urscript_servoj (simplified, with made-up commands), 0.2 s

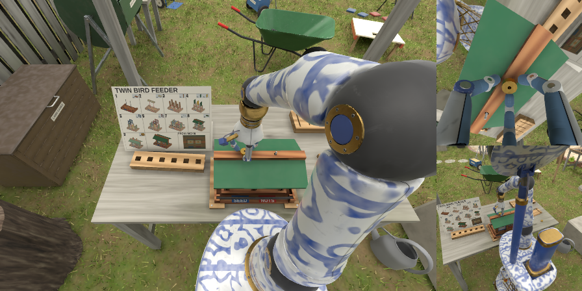R joints 0 5 10 125 -1 49 10, 393 62 1037, 1 0 -100, 100 3 1, 37, tips 0 -27 147, 23 13 146, -23 14 147. Torso joints 578. Base. Head 0 54. Camera 13 151 1593, 59 0 -81, 0 -100 0
servoj([-0.0059, 0.0907, 0.1832, 2.1865, -0.0185, 0.8547, 0.1745])
rq_move(189)
set_thumb([0.000, -0.027, 0.147])
set_index([0.023, 0.013, 0.146])
set_middle([-0.023, 0.014, 0.147])
set_torso([0.578])
set_base([0.000, 0.000, 0.0000])
set_head([0.0003, 0.9428])

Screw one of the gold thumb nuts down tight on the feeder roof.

servoj([0.0249, 0.0928, 0.2094, 2.1853, -0.0160, 0.8567, -0.2942])
rq_move(190)
set_index([0.023, 0.012, 0.147])
set_head([0.0017, 0.9432])
